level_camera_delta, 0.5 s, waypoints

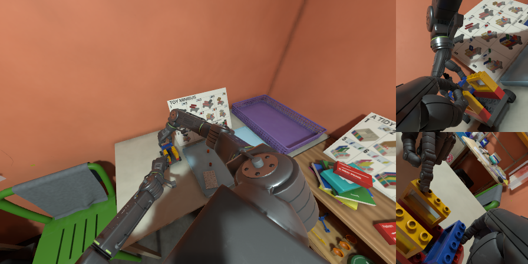R -193 601 519, -6 100 6, -85 -2 -52, 23, tips 13 14 104, 13 64 105, 5 36 62, -9 33 54, -18 33 48. L -171 605 381, -3 88 48, 5 48 -88, 0, tips 28 -66 79, 24 -92 102, 4 -34 54, -8 -32 49, -18 -31 46. Base. Head -50 44. Camera 1427, 0 69 72, 100 0 0

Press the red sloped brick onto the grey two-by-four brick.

R500500500500500500493t500505500i500494500m500500500r500500502l500500502 L499503500499500500500t500500500i499508502m500500500r500500500l500500500 B500500500
